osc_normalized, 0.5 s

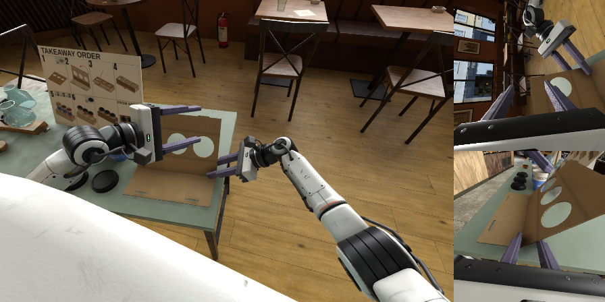R 451 216 19, -22 80 -56, 97 25 -2, 38. L 465 262 203, 84 -37 -39, -46 -12 -88, 80. Base. Head 23 52. Camera 138 28 577, 57 24 -78, 39 -92 0

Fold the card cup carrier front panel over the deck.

[-0.057, -0.014, -0.004, 0.000, 0.000, 0.000, 0.65, 0.077, 0.203, 0.360, -0.085, 0.523, 0.049, 0.13, 0.000, 0.000, 0.000, 0.000, 0.000]
